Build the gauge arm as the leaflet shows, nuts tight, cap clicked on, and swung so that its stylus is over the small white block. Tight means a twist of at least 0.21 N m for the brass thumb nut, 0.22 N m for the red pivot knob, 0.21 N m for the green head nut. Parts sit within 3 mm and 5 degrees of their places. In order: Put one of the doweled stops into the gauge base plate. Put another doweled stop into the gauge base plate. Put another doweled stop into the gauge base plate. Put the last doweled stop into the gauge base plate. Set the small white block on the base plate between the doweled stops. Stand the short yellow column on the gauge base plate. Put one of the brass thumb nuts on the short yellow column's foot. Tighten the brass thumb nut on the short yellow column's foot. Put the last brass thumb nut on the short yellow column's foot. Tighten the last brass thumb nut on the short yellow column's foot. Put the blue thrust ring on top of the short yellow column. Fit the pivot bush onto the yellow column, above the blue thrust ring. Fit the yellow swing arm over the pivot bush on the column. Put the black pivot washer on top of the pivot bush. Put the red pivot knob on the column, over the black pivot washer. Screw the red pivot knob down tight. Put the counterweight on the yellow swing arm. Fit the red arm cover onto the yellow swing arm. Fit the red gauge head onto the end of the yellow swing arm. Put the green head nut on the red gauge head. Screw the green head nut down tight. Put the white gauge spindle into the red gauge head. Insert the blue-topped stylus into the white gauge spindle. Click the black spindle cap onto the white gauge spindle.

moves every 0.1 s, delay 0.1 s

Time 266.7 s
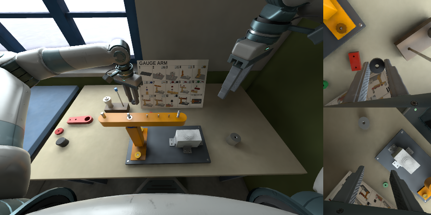C550 R563568325500600500418500442057e640523301 L465611353500600501411500545033e383547323 E500550

B465517500
B480510500
hold
hold
hold
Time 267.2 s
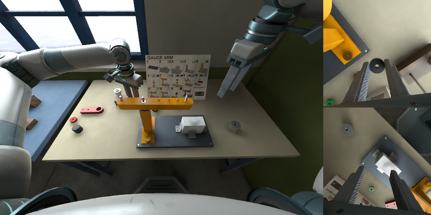C550 R563568326501600500418501442057e642523305 L465611355500600500411500545033e386547327 E500550

hold
hold
hold
hold
hold
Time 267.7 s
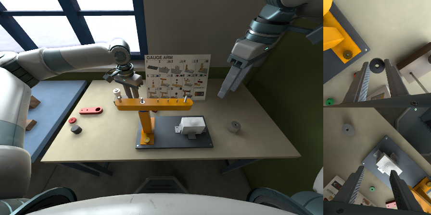C550 R563568325500600500418500442057e641523304 L465611354500600500411500545033e385547326 E500550

hold
hold
hold
L501491497
L503481494
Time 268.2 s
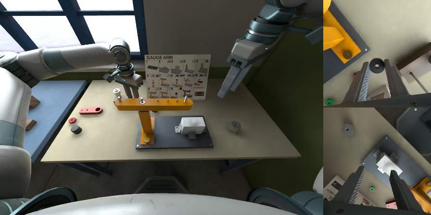C550 R563568325500600500418500442057e641523303 L465611354500600500411500545033e385547326 E500550

L508463488
L514447481
L520433474
L525427467
L529427460e526452505
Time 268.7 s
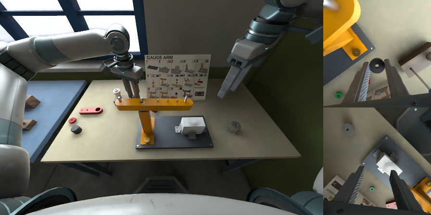C550 R563568325500600500418500442057e641523303 L470594348500600501411500545033e389535327 E500550

L533431455499500500500e529450504
L535438452e532451503
L534448453
L526471464
L515494478
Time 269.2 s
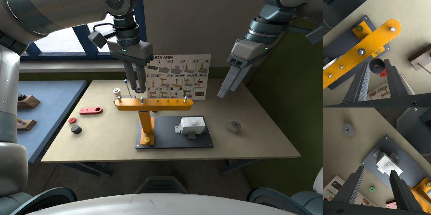C550 R563568325500600500418500442057e641523304 L482569331500600501411499545033e401517328 E500550

L506506490
hold
hold
hold
hold
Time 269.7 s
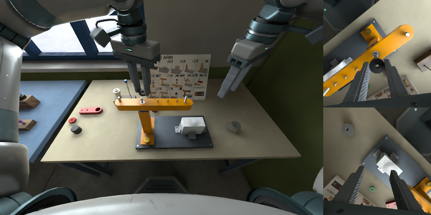C550 R563568326500600500418500442057e641523303 L485570328500600500411500545033e402517328 E500550

hold
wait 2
L498500500
hold
hold
L499499499
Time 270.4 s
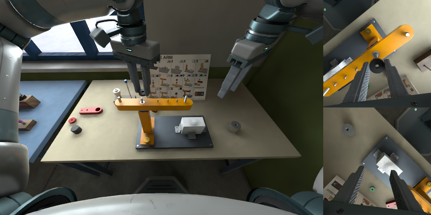C550 R563568326500600500418500442057e641523303 L485570328500600500411500545033e402517329 E500550

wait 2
L498500495
L496502492
L494506489
L494509488
L495510491
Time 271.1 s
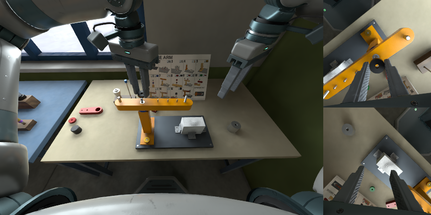C550 R563568326500600500418500442057e641523304 L484571325500600500411500545033e400518328 E500550

L497509494
L499506497
hold
hold
hold
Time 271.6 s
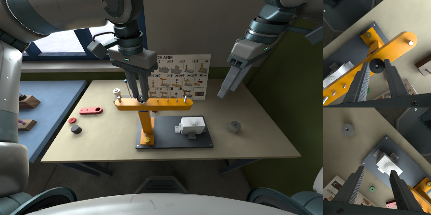C550 R563568326500600500418500442057e641523303 L483574324500600500411500545033e400519328 E500550

hold
L499504499
L499509499
L499513499
L499512499
L499509499
hold
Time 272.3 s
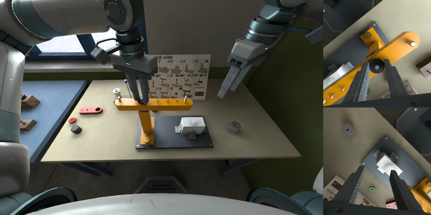C550 R563568326500600500418500442057e641523303 L483578324500600500411500545033e400522329 E500550

hold
hold
hold
L499499499
hold
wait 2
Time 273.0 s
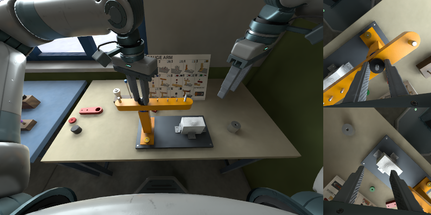C550 R563568326500600500418500442057e641523304 L483578324500600500411500545033e400522329 E500550

hold
hold
hold
hold
L499500499500500500533
hold
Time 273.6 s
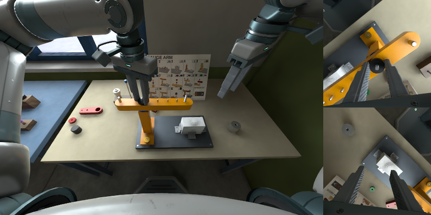C550 R563568326500600500418500442057e641523304 L483578324500600500411500545033e400522329 E500550

hold
hold
L499497499
L499491499
L496483502
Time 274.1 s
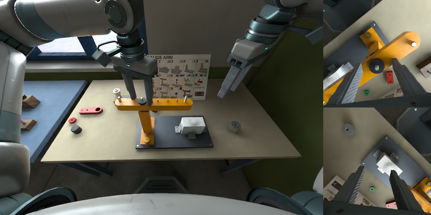C550 R563568326500600500418500442057e641523303 L483578324500600500411500545066e400521329 E500550

L484475512
L469471525500499500500
L453475539500498500500e460498478
L440485547500497500500e452498471
L429499545500496500500
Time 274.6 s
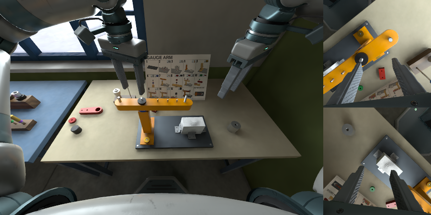C550 R563568326500600500418500442057e641523303 L471569335500600499410500544066e389519323 E500550

L423512537501496500500
L420524526501497500500
L419532517501497500500
L419539508501497501500e447533457
L420542502501496501500
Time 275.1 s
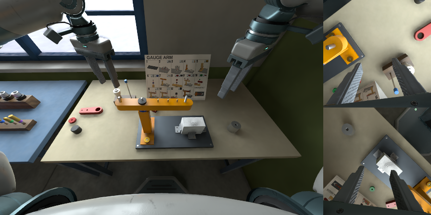C550 R563568325500600500418500442057e641523303 L444576346501600499408501540066e371527311 E500550

L422545497
L424546495500497501500
L425548494500497501500
L425548494500496501500
L424548493
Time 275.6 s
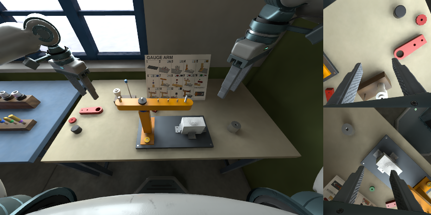C550 R563568326500600500418500442057e642523304 L413594345501600500407501536066e352540291 E500550

L424547493501496501500
L425547492
L426547493501496501500
L429545493
L434541494500497501500
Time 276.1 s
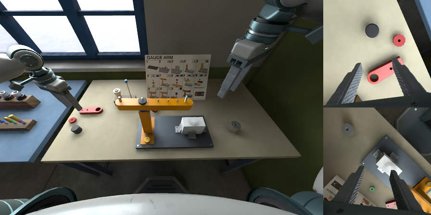C550 R563568326500600500418500442057e642523304 L383614343501600500405501531066e342550271 E500550

L448531495
L464522496500498500500
L481511498
hold
L498500499501500501500
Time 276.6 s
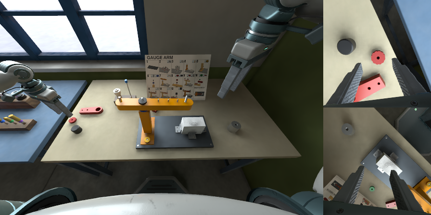C550 R563568326501600500418500442057e642523304 L366625342501600500404501529066e339553261 E500550

L500499499
hold
hold
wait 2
L503498499
hold
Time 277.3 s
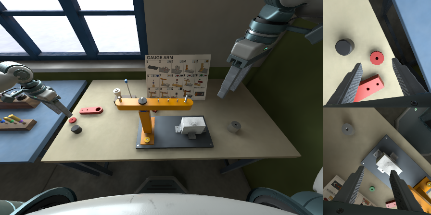C550 R563568326501600500418500442057e642523304 L366625342500600500404500529066e339553261 E500550

L503498499
hold
hold
hold
L501500499500496500500
L501503500500492500500
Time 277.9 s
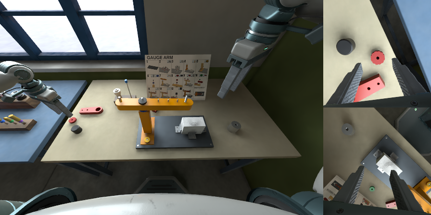C550 R563568326501600500418500442057e642523304 L366625342500600500404500528066e339553261 E500550

L501507500500483500500
L500512500500475500500
L500516499500466500500
L500519499500463500500
L500527500500470500500e501504505
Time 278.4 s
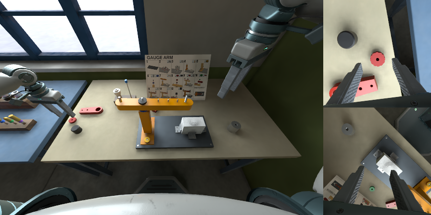C550 R563568326501600500418500442057e642523304 L366629342500600500400500499066e339554261 E500550

L500533500500481500500e502505507
L500532500e502505507
L501526499
L501515499501499500500
L501507499
